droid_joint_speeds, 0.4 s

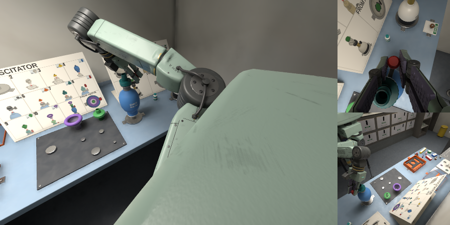R joints 83 110 -75 87 -106 108 90, 644 -445 227, -1 -56 -83, -100 2 0, 21. Torso joints 585. Base. Camera 204 -69 515, 43 -61 -67, -82 -57 0

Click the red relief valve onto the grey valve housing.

[-0.01, 0.01, 0.01, 0.00, 0.02, 0.02, 0.02, 0.70, 0.001, 0.000, 0.000, 0.000]
